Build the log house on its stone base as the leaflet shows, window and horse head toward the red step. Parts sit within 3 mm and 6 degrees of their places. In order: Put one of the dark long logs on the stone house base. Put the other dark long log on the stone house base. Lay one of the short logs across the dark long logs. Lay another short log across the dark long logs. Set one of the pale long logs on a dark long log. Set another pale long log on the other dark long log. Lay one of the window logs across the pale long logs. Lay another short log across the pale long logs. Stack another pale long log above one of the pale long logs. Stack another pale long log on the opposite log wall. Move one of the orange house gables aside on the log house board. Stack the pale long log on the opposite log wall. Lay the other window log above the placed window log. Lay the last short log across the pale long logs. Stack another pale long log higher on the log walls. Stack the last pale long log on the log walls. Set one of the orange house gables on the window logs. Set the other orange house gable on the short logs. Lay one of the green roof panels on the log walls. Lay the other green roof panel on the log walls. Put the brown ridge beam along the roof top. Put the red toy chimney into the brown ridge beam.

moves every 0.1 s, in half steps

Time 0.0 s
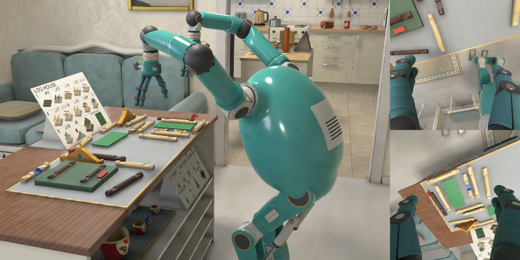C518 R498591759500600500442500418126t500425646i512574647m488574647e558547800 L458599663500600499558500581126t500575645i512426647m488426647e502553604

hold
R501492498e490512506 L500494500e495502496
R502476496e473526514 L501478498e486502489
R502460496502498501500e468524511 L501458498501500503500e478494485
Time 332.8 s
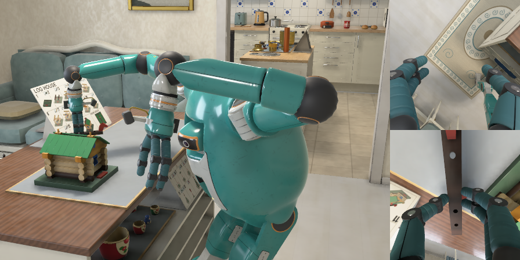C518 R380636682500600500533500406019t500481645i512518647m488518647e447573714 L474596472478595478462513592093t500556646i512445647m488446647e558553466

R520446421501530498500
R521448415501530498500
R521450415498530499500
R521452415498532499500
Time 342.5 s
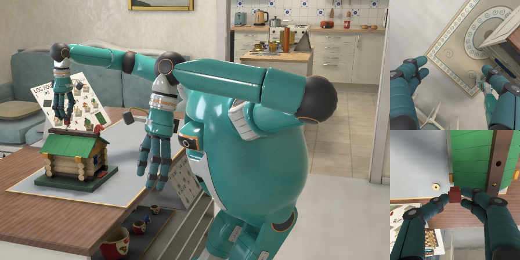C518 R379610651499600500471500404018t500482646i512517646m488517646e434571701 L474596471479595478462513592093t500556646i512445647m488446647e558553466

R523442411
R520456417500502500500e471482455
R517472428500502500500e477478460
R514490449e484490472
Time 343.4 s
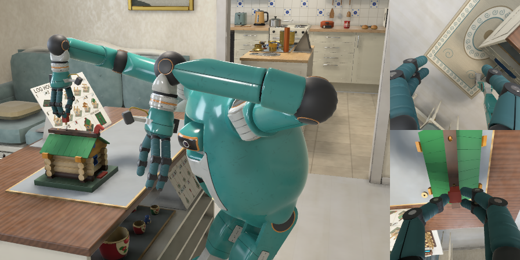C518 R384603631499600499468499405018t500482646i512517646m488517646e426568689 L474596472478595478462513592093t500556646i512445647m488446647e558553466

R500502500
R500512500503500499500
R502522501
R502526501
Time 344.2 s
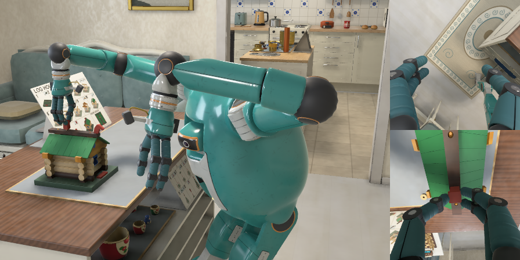C518 R384610632499600501468500405018t500482646i512517646m488517646e426570690 L474596471478595478462513592093t500556646i512445647m488446647e558553466

R500508500
hold
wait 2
Rt500504498i500497499m500497499
Rt500501500i500499500m500499500
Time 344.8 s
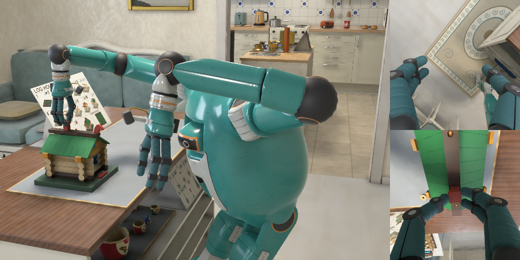C518 R384611632499600501468500405018t500482646i512517646m488517647e426571690 L474596472478595478462513592093t500556646i512445647m488446647e558553466

Rt500498500i500502500m500502500
Rt500497500i500503500m500503500
Rt500496500i500504500m500504500
Rt500495500i500505500m500505500
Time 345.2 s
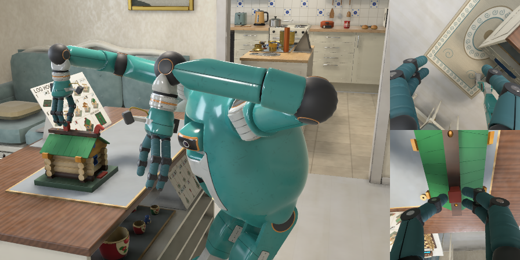C518 R384611632499600501468500405025t500478646i512520647m488520647e426571690 L474596472478595478462513592093t500556646i512445647m488446647e558553466

Rt500497500i500503500m500503500
Ri500502500
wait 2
R500496500
R500486500
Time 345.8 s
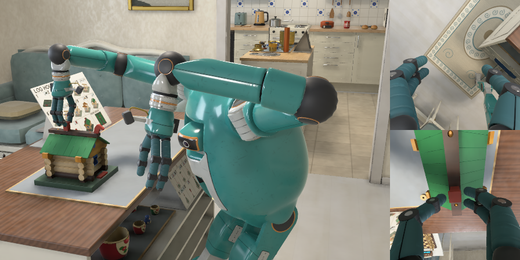C518 R384611632499600501468500405029t500476646i512523647m488523647e426571690 L474596472478595478462513592093t500556646i512445647m488446647e558553466

R505472504
R513460511
R528454525
R550454544
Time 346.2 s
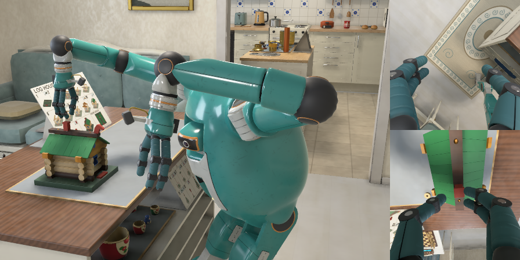C518 R387603634499600501468500405029t500476646i512523647m488523647e428568692 L474596471478595478462513592093t500556646i512445647m488446647e558553466

R564454560
R570458567
R569462564499500497500
R560470556
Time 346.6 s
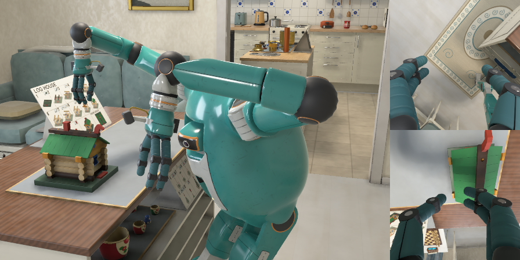C518 R402594648499600501468500405029t500476646i512523647m488523647e440562705 L474596472478595478462513592093t500556646i512445647m488446647e558553466

R547480545
R534492532
R520498519
R507500508
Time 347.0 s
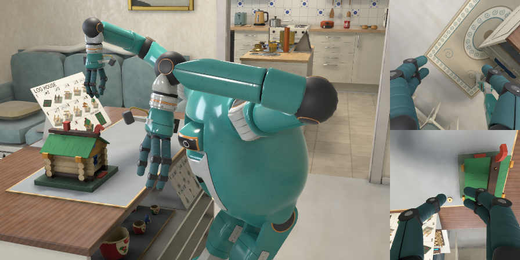C518 R410591655499600501468501405029t500476646i512523647m488523647e450558712 L474596472478595478462513592093t500556646i512445647m488446647e558553466

hold
R500500500
hold
hold
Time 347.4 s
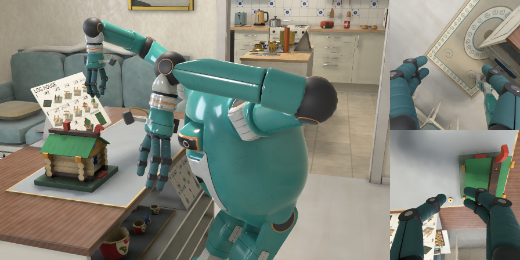C518 R410591656500600501468501405029t500476646i512523647m488523647e450558712 L474596471478595478462513592093t500556646i512445647m488446647e558553466

hold
hold
hold
hold
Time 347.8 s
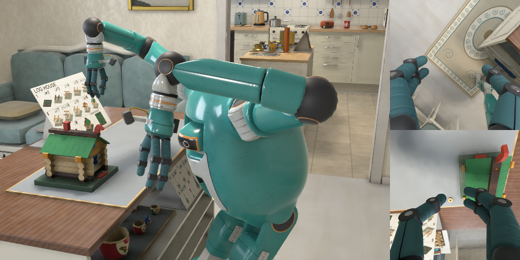C518 R410591656500600501468501405029t500476646i512523647m488523647e450558712 L474596472478595478462513592093t500556646i512445647m488446647e558553466

done
